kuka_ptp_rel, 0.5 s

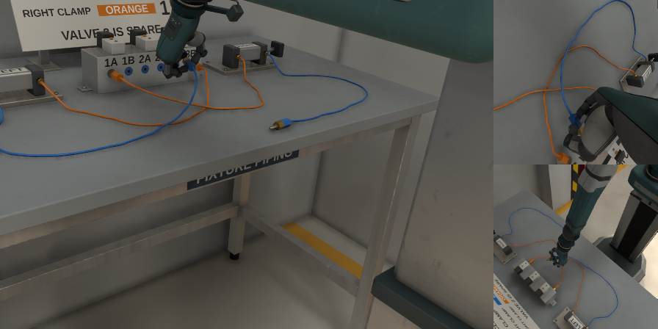R joints 11 63 98 -7 -103, 608 -141 67, 35 -66 -66, 24 75 -62, 3, tips 18 33 106, 18 58 107, 7 45 63. Torso joints 818. Camera -226 462 358, 66 -62 -43, -65 -76 9

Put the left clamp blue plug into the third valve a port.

PTP_REL {A1 2.35, A2 7.97, A3 -16.34, A4 12.97, A5 -15.49}
GRIP(0.0)
